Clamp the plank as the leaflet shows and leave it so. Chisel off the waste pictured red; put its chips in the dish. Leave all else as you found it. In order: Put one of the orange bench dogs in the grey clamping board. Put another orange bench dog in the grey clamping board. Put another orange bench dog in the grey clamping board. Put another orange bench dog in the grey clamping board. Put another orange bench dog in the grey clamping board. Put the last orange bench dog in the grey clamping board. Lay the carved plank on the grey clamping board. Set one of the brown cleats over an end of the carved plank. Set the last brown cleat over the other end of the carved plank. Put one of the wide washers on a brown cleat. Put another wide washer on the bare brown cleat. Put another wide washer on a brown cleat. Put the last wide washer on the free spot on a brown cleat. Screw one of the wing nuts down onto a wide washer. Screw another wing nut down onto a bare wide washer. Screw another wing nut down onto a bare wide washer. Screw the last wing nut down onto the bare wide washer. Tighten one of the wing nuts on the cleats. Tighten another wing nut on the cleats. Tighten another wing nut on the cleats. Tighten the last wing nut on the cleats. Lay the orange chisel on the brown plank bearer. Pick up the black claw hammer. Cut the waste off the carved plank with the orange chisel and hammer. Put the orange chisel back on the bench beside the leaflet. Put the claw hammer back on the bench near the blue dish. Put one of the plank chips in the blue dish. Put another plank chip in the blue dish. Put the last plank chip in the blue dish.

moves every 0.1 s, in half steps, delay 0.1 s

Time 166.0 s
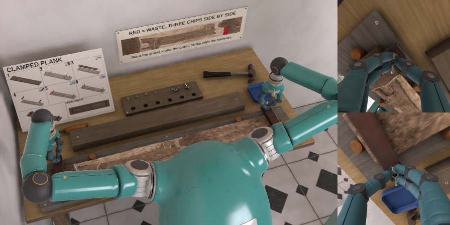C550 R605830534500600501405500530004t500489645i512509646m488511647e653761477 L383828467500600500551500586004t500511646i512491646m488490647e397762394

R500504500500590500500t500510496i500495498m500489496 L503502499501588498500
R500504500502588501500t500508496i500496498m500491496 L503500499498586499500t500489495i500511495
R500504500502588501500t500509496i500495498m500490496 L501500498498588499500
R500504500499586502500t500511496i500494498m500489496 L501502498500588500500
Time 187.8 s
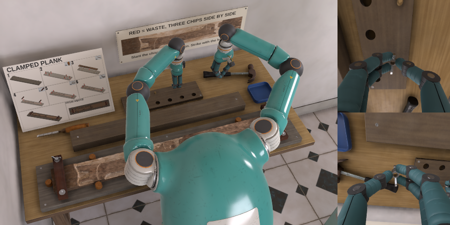C550 R555816570500600500410500456004t500490645i512511646m488511646e618776535 L503835574500600500475500597004t500512646i512491647m488489647e465783510

hold
L501480498
L499456497
L499436497
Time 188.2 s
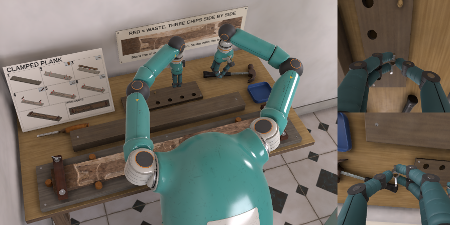C550 R555816570500600500410500456004t500490645i512511646m488511646e618776535 L503830573500600500475500597004t500512646i512491646m488489647e465780509

L498430496
L501438496
L499456497
L499476497
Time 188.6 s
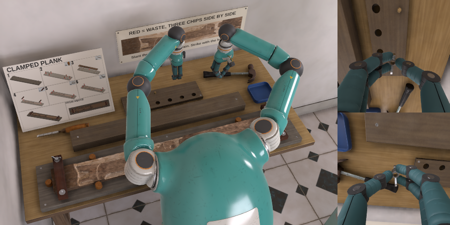C550 R555816570500600500410500456004t500490645i512511646m488511646e618776535 L503818573500600500475500597004t500512646i512491646m488489647e467773509

hold
hold
hold
B496502500
B486507500
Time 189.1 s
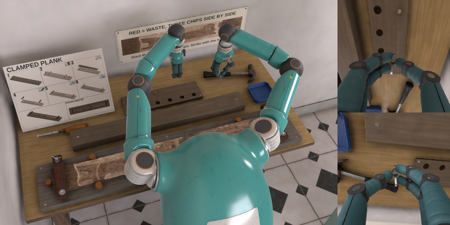C550 R555817570500600500410500456004t500490645i512511646m488511646e618776535 L503817572500600500475500597004t500512646i512491646m488489647e467773508

B472513500
B460519501
B452523501
L499498497 B452523501
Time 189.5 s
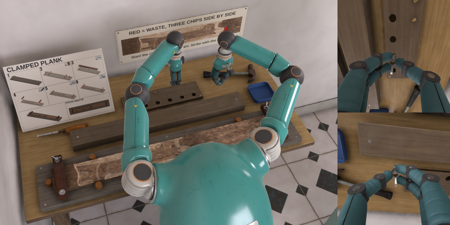C550 R552816552500600500410500456004t500490645i512511646m488511646e616776518 L501816555500600500475500597004t500512646i512491646m488489647e464773491

B457521501
B468516501
B481509500
hold
